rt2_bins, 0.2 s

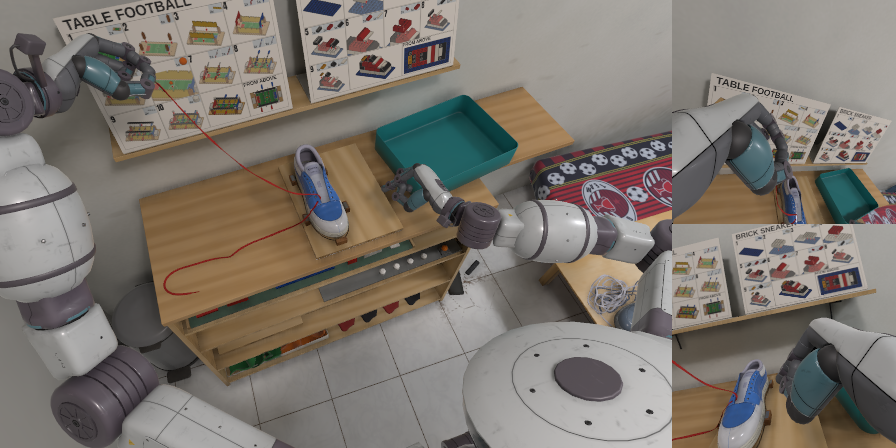R 749 -103 959, 52 63 -58, 85 -33 41, 0, tips 29 54 100, 26 59 153, 9 55 93. L 836 338 1364, 5 -81 -58, -100 -4 -3, 0, tips 25 -50 133, 29 -65 135, 8 -56 79. Base. Camera 176 271 1826, 51 -20 -84, -37 -93 0

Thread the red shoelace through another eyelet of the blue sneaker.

0 128 128 128 128 128 128 255 128 128 128 128 128 128 128 128 128 137 165 101 133 128 129 255 128 128 128 128 128 128 128 128 128 128 128 128
